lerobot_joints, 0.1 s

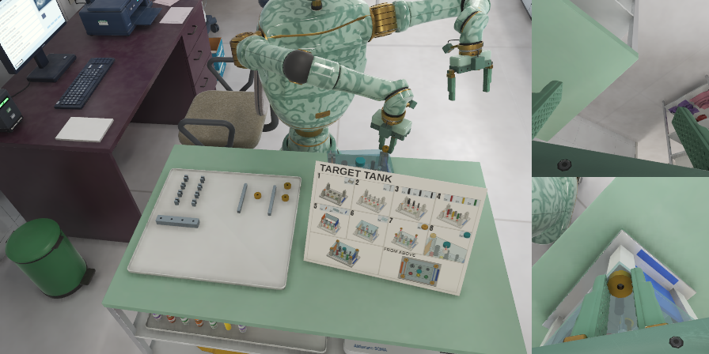R joints 117 -11 -117 74 142 -80 153, 454 98 113, -1 0 -100, 82 57 -2, 22. L joints 131 85 -106 127 119 -102 74, 427 378 232, 38 0 -92, 0 100 0, 110. Torso joints 307. Base. Camera 1312 -477 1056, -67 13 -73, 28 96 -8
{"right_j1.pos": 117.2, "right_j2.pos": -11.1, "right_j3.pos": -117.4, "right_j4.pos": 74.2, "right_j5.pos": 142.0, "right_j6.pos": -80.1, "right_j7.pos": 152.9, "right_grip.pos": 20, "left_j1.pos": 131.2, "left_j2.pos": 84.9, "left_j3.pos": -105.7, "left_j4.pos": 127.3, "left_j5.pos": 119.4, "left_j6.pos": -102.4, "left_j7.pos": 74.4, "left_grip.pos": 100, "t1.pos": 306.9, "forward.pos": 0.0, "left.pos": 0.0, "turn_left.pos": 0.0}

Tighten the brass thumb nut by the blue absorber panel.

{"right_j1.pos": 117.1, "right_j2.pos": -11.4, "right_j3.pos": -117.4, "right_j4.pos": 73.5, "right_j5.pos": 142.3, "right_j6.pos": -81.0, "right_j7.pos": 152.4, "right_grip.pos": 33, "left_j1.pos": 131.2, "left_j2.pos": 84.9, "left_j3.pos": -105.8, "left_j4.pos": 127.3, "left_j5.pos": 119.3, "left_j6.pos": -102.4, "left_j7.pos": 74.3, "left_grip.pos": 100, "t1.pos": 306.9, "forward.pos": -0.1, "left.pos": 0.0, "turn_left.pos": 0.0}
